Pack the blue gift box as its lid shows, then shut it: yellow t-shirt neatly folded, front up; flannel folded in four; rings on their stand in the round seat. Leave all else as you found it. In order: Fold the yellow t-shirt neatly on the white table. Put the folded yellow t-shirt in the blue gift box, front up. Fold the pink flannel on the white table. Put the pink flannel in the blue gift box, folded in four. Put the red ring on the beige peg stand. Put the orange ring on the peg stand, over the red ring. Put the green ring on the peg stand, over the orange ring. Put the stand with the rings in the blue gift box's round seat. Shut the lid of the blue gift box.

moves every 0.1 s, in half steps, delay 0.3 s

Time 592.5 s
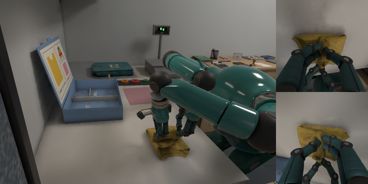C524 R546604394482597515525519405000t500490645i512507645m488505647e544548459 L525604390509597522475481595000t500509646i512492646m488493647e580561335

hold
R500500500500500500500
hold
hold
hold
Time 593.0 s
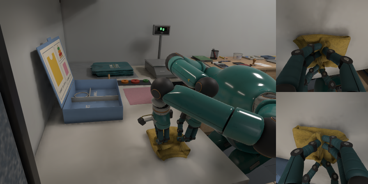C524 R546607392481597516525521405000t500490645i512507645m488505647e546550455 L525607387508597523475480595000t500509646i512492646m488493647e582562333

R500498500497500499500t500529482i500482491m500477487 L499500498t500471482i500521489m500523487
R501498497t500514491i500494496m500492494 L500500496497500499500t500486491i500508495m500509493
R500500496495500498500t500493499i500510501m500511499 L502500495495500498500t500507499i500491500m500490499e501492502
R502502495495500498500t500484500i500517501m500518499 L502500495495500498500t500517500i500484501m500483500e499492503
R501500497495500498500t500482501i500518502m500520501 L500500496495500498500t500519501i500483501m500482501e499494503
R503500496495500498500t500489501i500511501m500512501 L500502496495500498500t500512501i500490501m500489501
R501498497495500498500t500497500i500503500m500504500 L500500496495500498500t500504500m500496500
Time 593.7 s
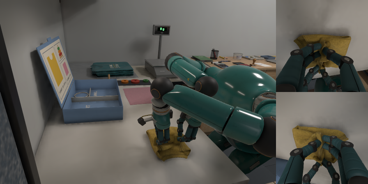C524 R546607391482597514525518405002t500490644i512509645m488508646e546550456 L525607386509597521475482595002t500509644i512490645m488491646e582562333

R501500497495500498500 L502500495496500500500
R501500497495500498500 L502500495496500500500t500499500
R500500496495500498500 L502500495495500498500
hold
hold
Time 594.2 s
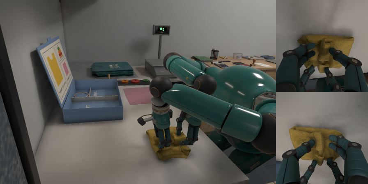C524 R547607390483598508525512404034t500474645i512525646m488525646e544550458 L526607385510598516475487596034t500526645i512475647m488475647e581561334

hold
hold
R501502497497502499500 L502502499497500499500
R502502495495502498500 L502502495495500498500
R502504492492500498500 L502504492492500498500
R505504488490500499500 L503504489489500497500
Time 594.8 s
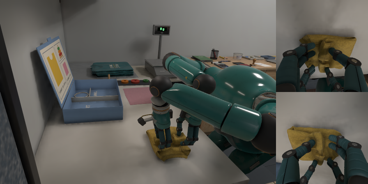C524 R547607389484598506525510404033t500474645i512525646m488524646e543550459 L526607384511598514475489596033t500525645i512475647m488475647e581560334

R504504486489500497500 L502504487489502497500
R504502486489500497500 L504504486489500497500
R504502486489500497500 L504502486489500497500
R504502486492500498500 L504502486490500499500
R504502486495500498500 L504502486493500499500
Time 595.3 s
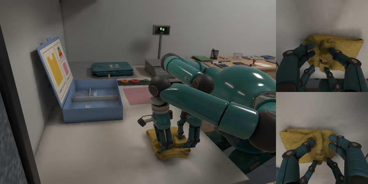C524 R548608386486599497524501403033t500474645i512525646m488524646e541551460 L527608381514599504475499597033t500525645i512475647m488475647e579560335

R503502485495500498500 L504500486
R505502484 L503500485497500499500
R504500486497500499500 L503500485
R504500486497500499500 L504502486497500499500
R503500485496500500500 L504500486496500497500
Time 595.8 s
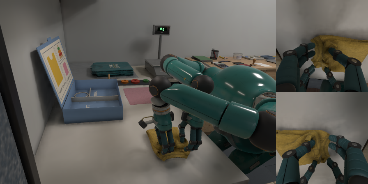C524 R549609382488599492524495403033t500474645i512525646m488524646e541553459 L528609377514599498475505597033t500525645i512475647m488475647e580559335

R503500485 L503500485496500497500
R503500485497500499500 L503500485497500499500
R505500484497500499500 L503502485496500500500
R504502486497500499500 L503500485
R503500489497500499500 L505500488
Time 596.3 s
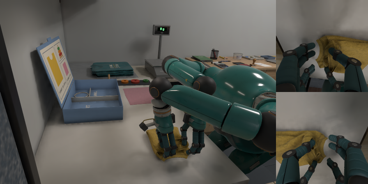C524 R550609378488599489524492403033t500474645i512525646m488524646e543553458 L529609373516599496475508597033t500525645i512475647m488475647e581559334

R502500492497500499500 L504500491
R502500495
L499500498497500499500
hold
hold
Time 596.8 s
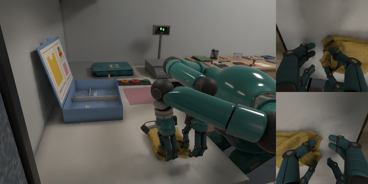C524 R551609375489599487524490404033t500474645i512525646m488524646e544554456 L530609370516599494475509596033t500525645i512475647m488475647e583559333

R500490496501500502500e509488495 L501490497503500501500
R502478492504500503500e518484488 L502478492505500502500
R504468491505498502500e524480482 L501466490507500501500
R503462494507498501500 L501460493507500501500
R496454502508500502500 L498454501508500502500
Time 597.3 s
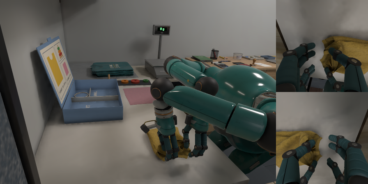C524 R551607374488599487524490403033t500474645i512525646m488524646e545554455 L530607370516599495475509596033t500525645i512475647m488475647e583559333

R497454511508500502500 L497454511506500503500
R495456521505500502500 L493456520505500502500
R490460528505500502500 L490462528504500500500e489476517
R490472533 L490474533504500500500e491466521
R491482534503500501500 L491482534
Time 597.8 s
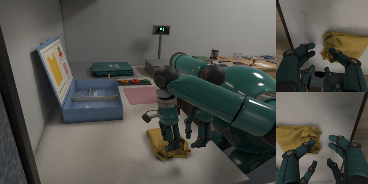C524 R551595376487599494525498403033t500474645i512525646m488524646e551547452 L529595371514599502475502597033t500525645i512475647m488475647e584555333

R490490537 L490488535
R490490540 L488490541
R488494545e471488543 L486494546
R487494548e472488545 L486494546
R488498541e477492537 L488496541
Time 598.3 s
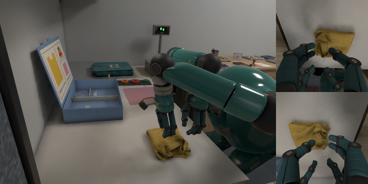C524 R548590384486599496525500403033t500474645i512525646m488524646e547544458 L527590379514599503475500597033t500525645i512475647m488475647e581550338

R492500532 L491500530
R497500515 L495500516
hold
hold
R500500500
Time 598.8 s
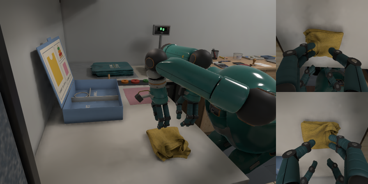C524 R545589395486599496525500403033t500474645i512525646m488524646e540541469 L524589389514599503475500597033t500525645i512475647m488475647e575549344

Rt500495500i500505500m500505500
R497504499496500497500t500494500i500506500m500506500 L494500501
R494508497493500495500 L487500500499500503500
R488512495487500493500 L479500502
R485514494485500492500 L472498504499500503500
R485518492482500492500 L470498503499500503500
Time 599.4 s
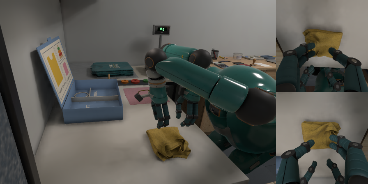C524 R545589395487599495525499403041t500470645i512528646m488528646e539542470 L523589390514599504475500597033t500525645i512475647m488475647e574549345

R485518492482500492500 L470498503500500504500
R485518492482498492500 L471498505
R485516492482498492500 L470498503497500504500
R485518494482500492500 L468498504497500504500
R485518494482500492500 L471498505
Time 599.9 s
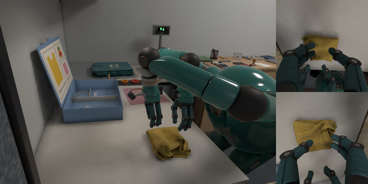C524 R542594393494598481525483405045t500468645i512531646m488530646e533548476 L516589391511599503475500597033t500525645i512475647m488475647e571549349

R485518492482498492500 L471498505500500504500
R485516492484498491500 L470500503
R488514495486500491500 L476500502499500503500
R493510495490500494500e492512515 L483500502
R496504497495500498500 L492498502499500503500
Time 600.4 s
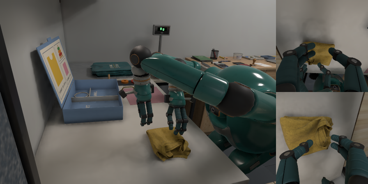C524 R538598390501594465524466409045t500468645i512531646m488530646e527556483 L508588392508600502475500597033t500525645i512475647m488475647e566549355

hold
R500502500
hold
hold
hold
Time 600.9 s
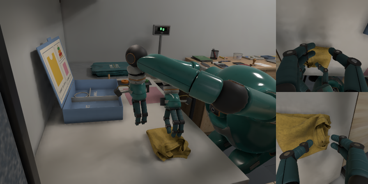C524 R536600389505591458523458412045t500468645i512531646m488530646e526559487 L504588392506600502475500597033t500525645i512475647m488475647e564549358

R500504500
R497508499
R497514499
R497516499
R497518499
R497516499
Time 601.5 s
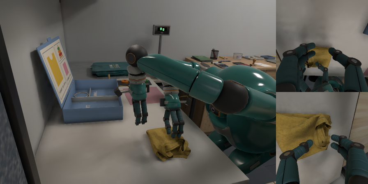C524 R536602389505591458523458412045t500468645i512531646m488530646e525560487 L504588392506600502475500597033t500525645i512475647m488475647e565549358

R497514499
R499512498
R501512497
R502510495
R501508490
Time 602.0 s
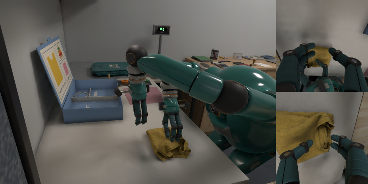C524 R535606389505591458523458412045t500468645i512531646m488530646e525562487 L504588392506600502475500597033t500525645i512475647m488475647e565549358

R503504485
R505502484
R503500485
R504500486
R504500486
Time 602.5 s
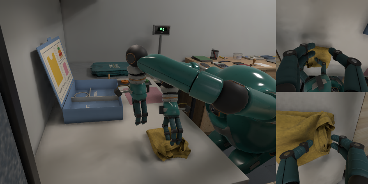C524 R535608387505591458522458412045t500468645i512531646m488530646e525564485 L504588392506600502475500597033t500525645i512475647m488475647e565549358

R503500485
R503500485
R503500485
R506500485
R505500484
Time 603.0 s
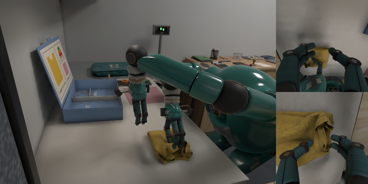C524 R536608383505591458523458412045t500468645i512531646m488530646e527564481 L504588392506600502475500597033t500525645i512475647m488475647e565549358

R503500485
R502500487
R502500492
hold
R501500497
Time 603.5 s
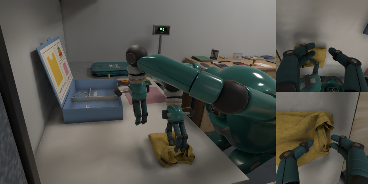C524 R538608379505591458523458412045t500468645i512531646m488530646e528564477 L504588392506600502475500597033t500525645i512475647m488475647e565549358

hold
hold
hold
hold
hold
